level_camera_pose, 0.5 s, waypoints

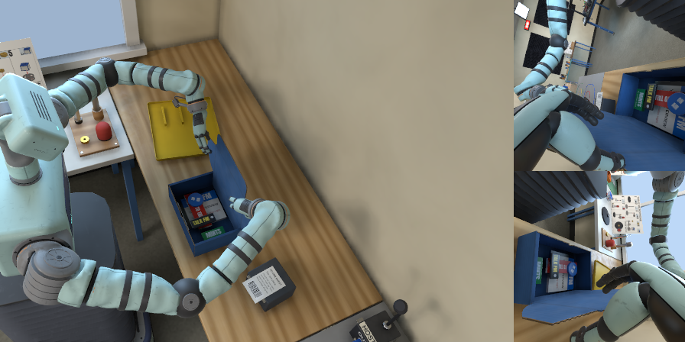R 105 1121 688, 22 88 41, -88 0 48, 66, tips 13 0 105, 18 78 105, 3 78 105. L -27 1127 939, 42 90 -9, -2 11 99, 52, tips 12 -7 105, 17 -72 106, 4 -71 106. Base. Camera 1376, 10 80 60, 99 -12 0
R526780422522588541412500548066t500500500i500500500m500500500 L493782485542590491498511599052t500500500i500500500m500500500 B500500500

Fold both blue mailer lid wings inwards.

R528784429523588541412501548052t500506500i500493500m500493500 L498783490546589491518500598053t500501500 B500501500
